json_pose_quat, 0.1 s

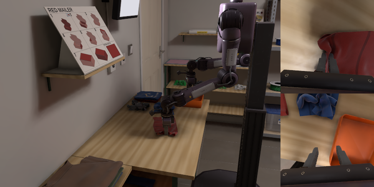R 325 -178 912, 9 0 -100, 31 -95 2, 48. L 390 268 794, 4 -14 -99, 28 -95 15, 7. Base. Camera 83 1639 1512, 30 -90 -32, -95 -31 -2
{"right": {"position": [0.325, -0.178, 0.912], "rotation": [0.006, 0.987, 0.155, 0.043], "gripper": 0.048}, "left": {"position": [0.390, 0.268, 0.794], "rotation": [0.073, 0.987, 0.143, 0.011], "gripper": 0.007}, "base": [0.000, 0.000, 0.000]}

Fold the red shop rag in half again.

{"left": {"position": [0.389, 0.266, 0.792], "rotation": [0.076, 0.987, 0.142, 0.011], "gripper": 0.005}}
